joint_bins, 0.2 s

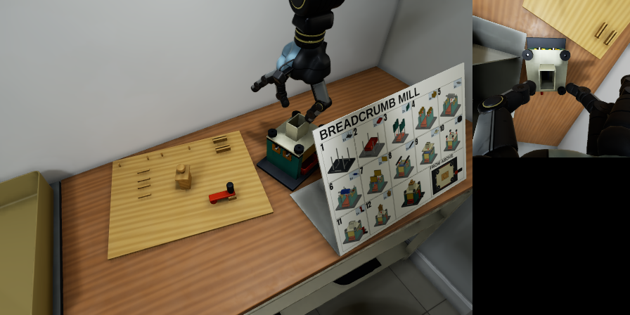R joints 8 30 3 114 -1 32 -19, 666 -54 209, 6 1 -100, 97 25 6, 58, tips 0 -42 175, 30 124 157, 0 39 178, -30 122 160. Torso joints 628. Base. Camera 220 311 653, 62 -25 -74, -45 -89 -8

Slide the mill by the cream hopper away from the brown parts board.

130 128 130 128 127 129 122 97 128 128 128 128 128 128 128 128 128 128 128 128 128 128 128 128
